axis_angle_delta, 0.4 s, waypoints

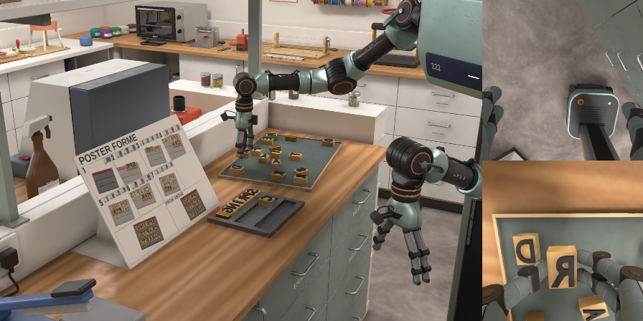R 476 -563 68, 1 0 -100, -68 -73 -1, 25, tips 0 -22 145, 12 21 147, -12 20 147. L 497 281 107, 0 0 -100, 0 -100 0, 126, tips 0 75 145, 12 -74 147, -12 -74 147. Base. Camera 1261 1152 760, -38 -85 -36, -91 41 0

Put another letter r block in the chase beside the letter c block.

right position: 2.9 8.9 0.0; rotation: -0.39 -0.34 -0.86 3.5; gripper: 1.1; thumb: 0.0 0.9 -0.3; index: 0.0 -0.7 -0.2; middle: 0.0 -0.7 -0.2
left position: 0.0 0.0 0.0; rotation: -0.96 -0.30 0.01 0.1
base: 0.0 0.0 0.0
